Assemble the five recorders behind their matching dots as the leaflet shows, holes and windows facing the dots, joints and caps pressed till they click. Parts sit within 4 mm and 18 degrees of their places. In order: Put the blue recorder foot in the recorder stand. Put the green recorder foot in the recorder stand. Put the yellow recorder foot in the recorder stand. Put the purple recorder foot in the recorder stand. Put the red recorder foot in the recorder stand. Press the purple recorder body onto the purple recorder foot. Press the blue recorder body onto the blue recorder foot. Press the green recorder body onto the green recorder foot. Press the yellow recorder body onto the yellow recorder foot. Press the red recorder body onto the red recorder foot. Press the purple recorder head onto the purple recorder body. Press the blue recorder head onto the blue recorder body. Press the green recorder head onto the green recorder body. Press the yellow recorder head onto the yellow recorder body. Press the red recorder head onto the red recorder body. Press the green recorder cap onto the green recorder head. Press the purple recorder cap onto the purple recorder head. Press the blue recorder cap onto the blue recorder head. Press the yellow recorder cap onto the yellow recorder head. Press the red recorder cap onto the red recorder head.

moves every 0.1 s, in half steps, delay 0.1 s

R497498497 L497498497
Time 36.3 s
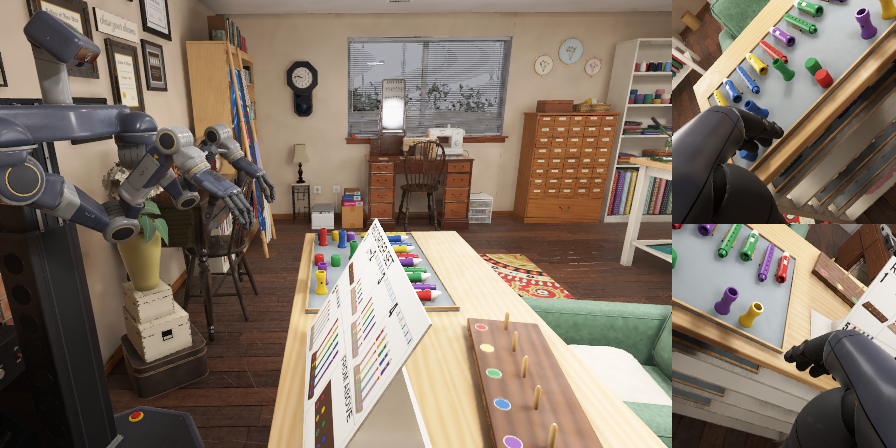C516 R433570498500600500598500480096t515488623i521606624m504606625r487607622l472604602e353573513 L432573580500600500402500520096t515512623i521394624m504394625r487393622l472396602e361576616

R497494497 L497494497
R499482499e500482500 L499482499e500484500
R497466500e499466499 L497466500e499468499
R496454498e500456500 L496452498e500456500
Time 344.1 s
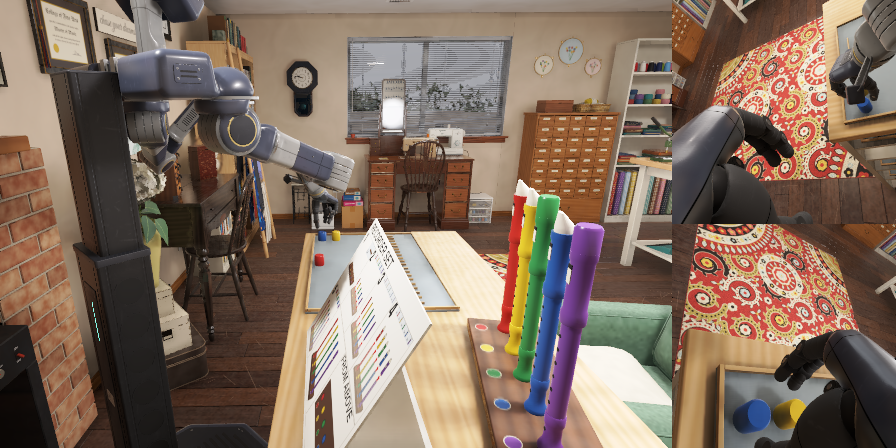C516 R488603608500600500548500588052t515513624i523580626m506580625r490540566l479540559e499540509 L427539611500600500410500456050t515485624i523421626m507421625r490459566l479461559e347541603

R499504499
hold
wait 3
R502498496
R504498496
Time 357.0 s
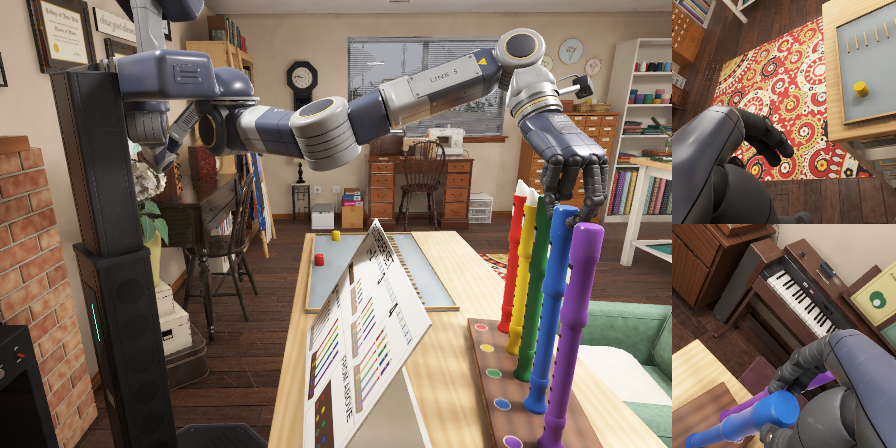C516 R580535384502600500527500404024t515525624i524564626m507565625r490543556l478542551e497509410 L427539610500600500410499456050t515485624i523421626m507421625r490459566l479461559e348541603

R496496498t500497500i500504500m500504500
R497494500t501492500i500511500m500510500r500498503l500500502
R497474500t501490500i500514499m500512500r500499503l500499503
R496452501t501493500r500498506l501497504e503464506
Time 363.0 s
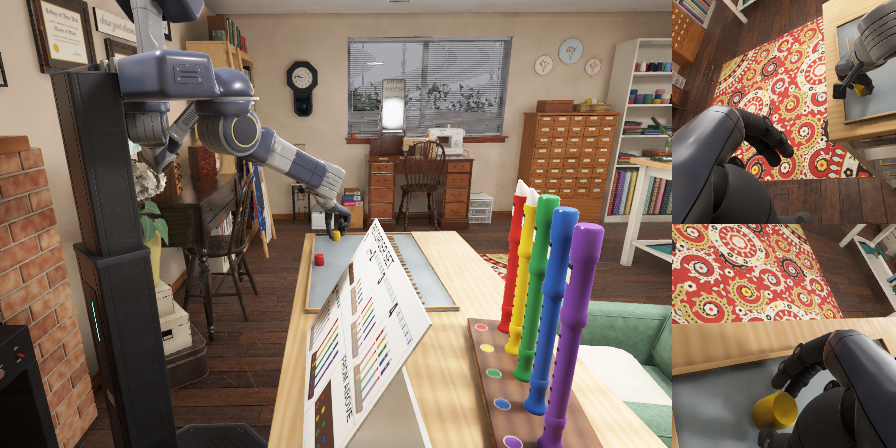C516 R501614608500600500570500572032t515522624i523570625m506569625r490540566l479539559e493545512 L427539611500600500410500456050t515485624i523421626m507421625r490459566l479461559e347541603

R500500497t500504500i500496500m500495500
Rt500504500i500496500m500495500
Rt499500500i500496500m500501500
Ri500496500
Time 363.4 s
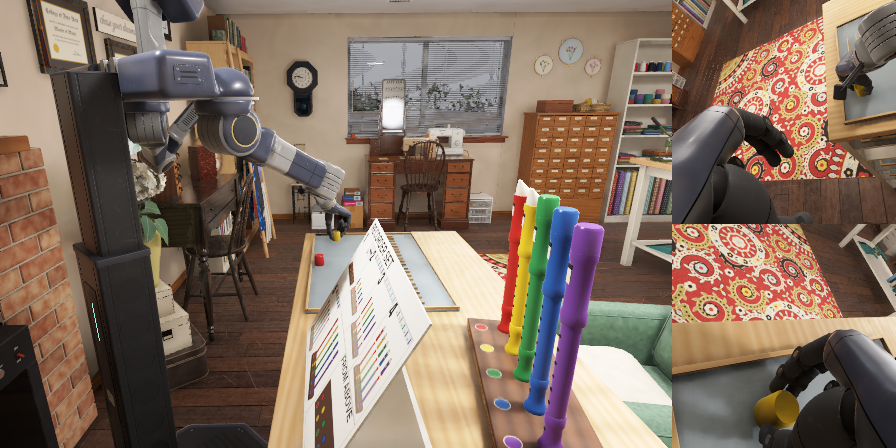C516 R501614608500600500570500572026t515524625i524566625m507565626r490540566l479539559e493546512 L427539611500600500410500456050t515485624i523421626m507421625r490459566l479461559e347541603

R500498497t500505499i500499500m500497499e501492501
R500496497t501515497i499496499m499492498r500500498l500500498
R502492496t502520495i499494498m499490497r500500497
R499488496t502518496i499493498r500500497l501500497
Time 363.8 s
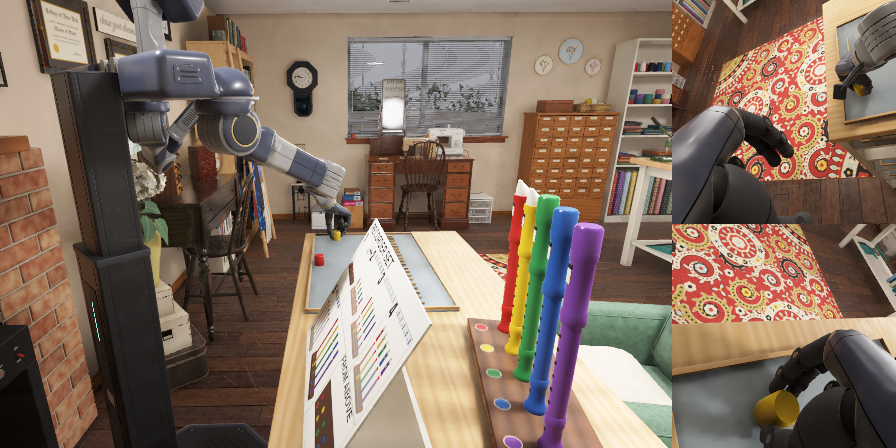C516 R501614608500600500570500572024t515526624i523565626m506565626r490540565l479539558e493545512 L427539611500600500410500456050t515485624i523421626m507421625r490459566l479461559e347541603

R500474497t502518495i499492497m500490496r500500497
R500460497i499491497r500500497l501501497
R500450497t501518495r500500497
R500444497m500490496r500500497l500500498
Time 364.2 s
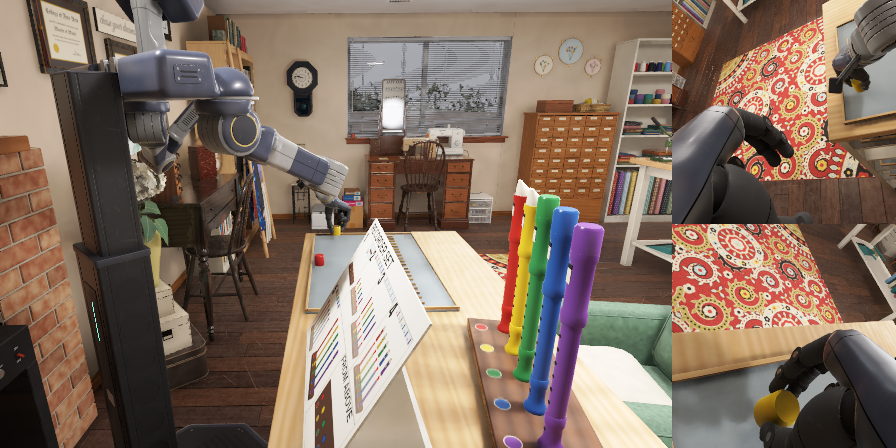C516 R501607608500600500570500572023t516526624i524564625m506565626r490540561l479540555e495543512 L427539611500600500410500456050t515485624i523421626m507421625r490459566l479461559e347541603

R500450497r500501497l500500498
R500462497t501519495l500500498
R499480496m499489496r500501498l500501498e506486503
R500492497
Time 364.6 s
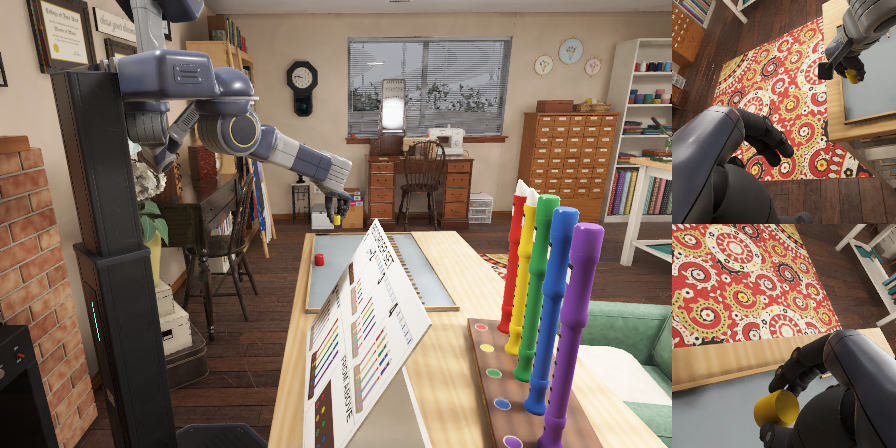C516 R501598608500600500570500572023t516526625i524564625m506565626r490541558l479540552e498540511 L427539611500600500410500456050t515485624i523421626m507421625r490459566l479461559e347541603

Rt501520494i498491497r500501499l500501499
Rt501521494l500501499
Ri499490497r499501499
Ri499490497m500489495r499501499
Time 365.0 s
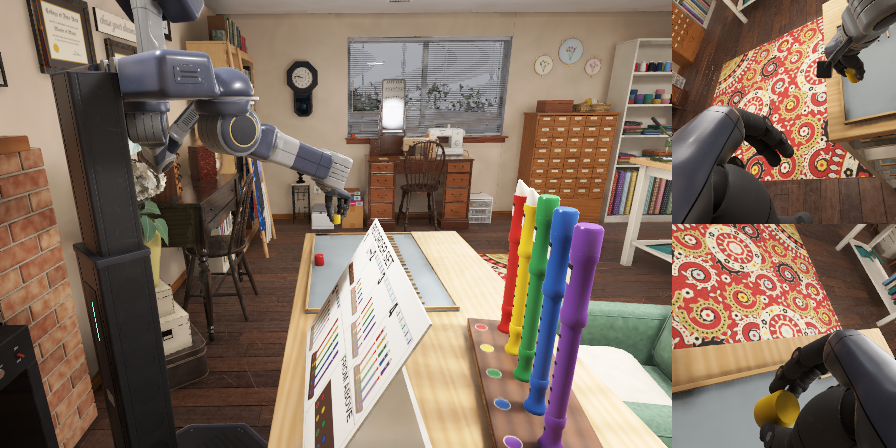C516 R501598608500600500570500572023t515526625i523564625m506564626r490542556l478541551e498539511 L427539611500600500410500456050t515485624i523421626m507421625r490459566l479461559e347541603

R500500494t502522493r500501499
R502500493
R503500494
Rm500488496
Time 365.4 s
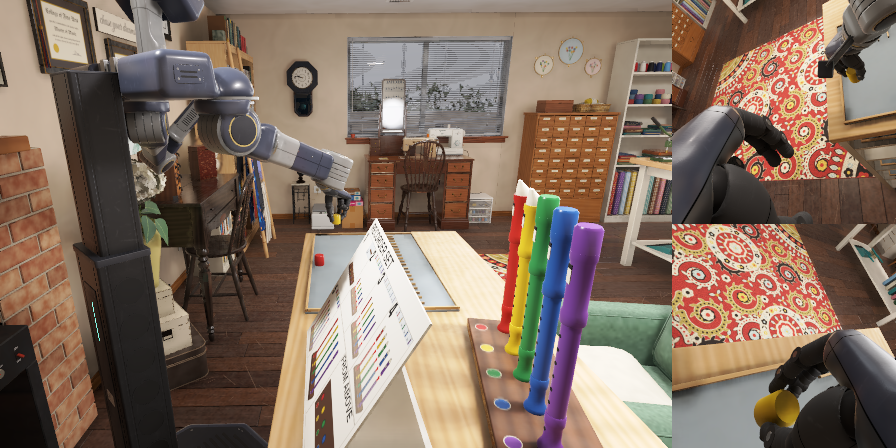C516 R502598608500600500570500572023t516526624i524564625m506564625r490543556l478541551e498539511 L427539611500600500410500456050t515485624i523421626m507421625r490459566l479461559e347541603

Rt501523493i498489497m500488495
hold
R502496493
R508486476
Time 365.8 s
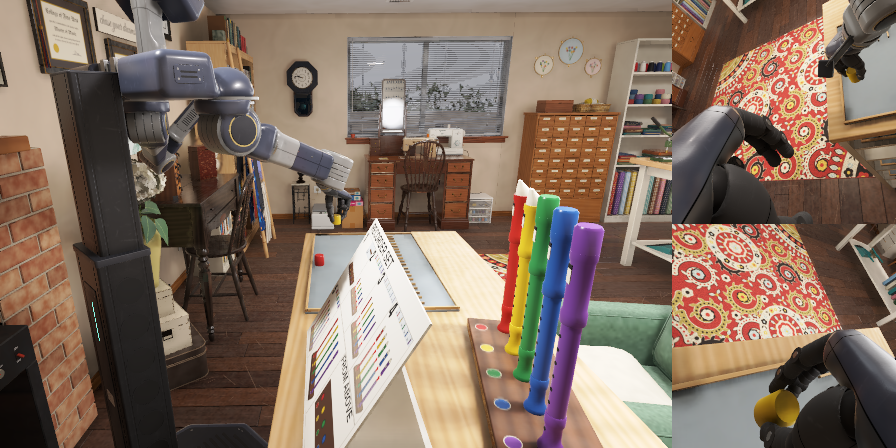C516 R502598608500600500570500572023t515526624i524564625m506564626r490543556l478541551e498539511 L427539611500600500410500456050t515485624i523421626m507421625r490459566l479461559e347541603

R517476454
R527470430
R534468412e548502420
R542464399e547498410
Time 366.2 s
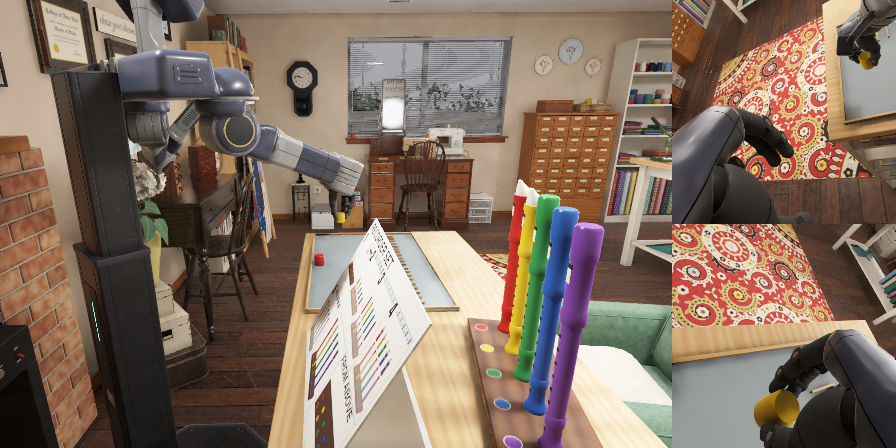C516 R506593597500600500570500571023t515526624i524564625m506564625r490543556l478541551e504540502 L427539611500600499410500456050t515485624i523421626m507421625r490459566l479461559e347541603

R546462395e540498403
R546464392499504501500e532498400
R546464392e523496400
R547464393500504500500e515494400
